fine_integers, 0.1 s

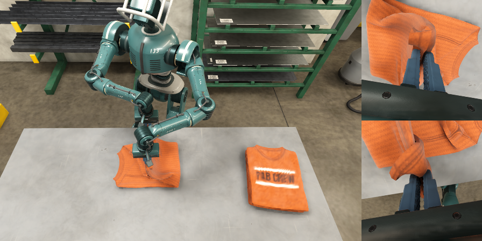R 393 146 1011, 1 0 -100, 45 -89 1, 7. L 558 232 1011, 0 0 -100, 45 -89 0, 8. Base. Camera 984 550 1974, -58 -22 -79, -39 92 3
39294,14624,101078,30536,7231,144,715,55819,23231,101125,30543,7194,-38,750,0,0,0

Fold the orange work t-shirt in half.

40290,12723,97978,30535,7221,142,491,56711,21528,98025,30535,7197,35,527,-13,10,0
